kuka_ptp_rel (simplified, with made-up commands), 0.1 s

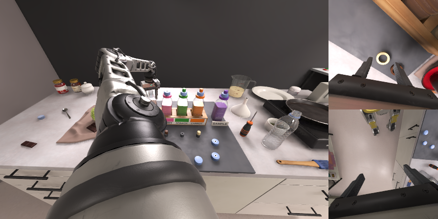R joints 136 26 -96 97 -47 100 -107, 340 -71 380, 0 0 -100, 0 100 0, 110. L joints 61 104 -88 57 -69 73 -134, 165 741 64, -1 0 -100, -99 -10 1, 60. Torso joints 475. Base. Head 74 37. Camera 65 84 463, 22 77 -60, 96 -28 0

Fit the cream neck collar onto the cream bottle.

L: PTP_REL {A1 -0.10, A2 -0.53, A3 -0.64, A4 -0.77, A5 0.68, A6 -0.31, A7 0.25}
